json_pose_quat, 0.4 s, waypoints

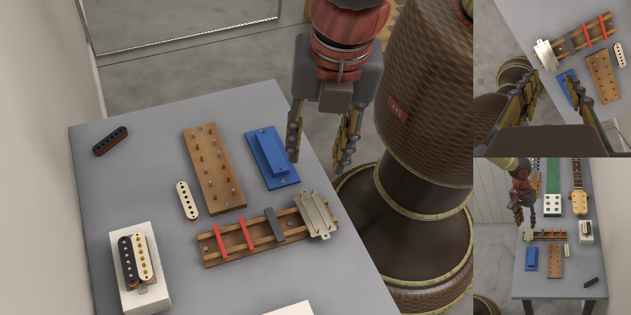R 498 150 137, 0 -1 -100, 87 -49 0, 47. Camera 751 464 644, -24 -55 -80, -92 40 0
{"arm": {"position": [0.498, 0.150, 0.137], "rotation": [0.001, 0.863, 0.505, -0.004], "gripper": 0.047}}

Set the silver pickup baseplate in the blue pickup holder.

{"arm": {"position": [0.500, 0.176, 0.065], "rotation": [-0.002, 0.738, 0.675, -0.002]}}
